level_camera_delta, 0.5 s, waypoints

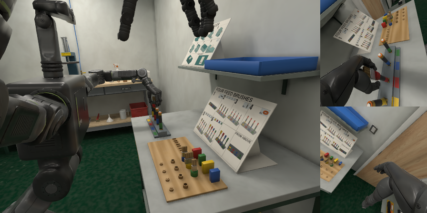R 7 -36 287, 1 100 0, 98 -1 21, 96, tips 15 -12 123, 21 106 124, 4 106 125, -13 107 122, -28 104 102. L -59 314 1138, -1 100 1, -77 -1 64, 33, tips 15 -23 124, 24 -71 125, 7 -71 125, -10 -40 66, -22 -39 60. Base. Camera 462, -2 28 96, 100 7 0

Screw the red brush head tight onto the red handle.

R500500500 L500500499500396499499t501500500i500500500m500499500r500500499l500500500 B500500500
